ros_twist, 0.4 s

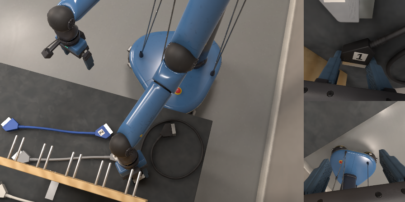R 502 38 156, 2 6 -100, 39 -92 -4, 94. L 530 493 18, 3 41 -91, -100 5 -1, 49. Base. Camera 530 580 1134, -16 -26 -95, -86 52 0

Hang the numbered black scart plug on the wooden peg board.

right_twist: {linear: {x: 0.000, y: 0.000, z: 0.000}, angular: {x: 0.00, y: 0.00, z: 0.00}}
right_gripper: {position: 0.094}
left_twist: {linear: {x: -0.012, y: -0.002, z: 0.125}, angular: {x: 0.14, y: -0.14, z: -0.01}}
left_gripper: {position: 0.033}
cmd_vel: {linear: {x: 0.000, y: 0.000}, angular: {z: 0.000}}
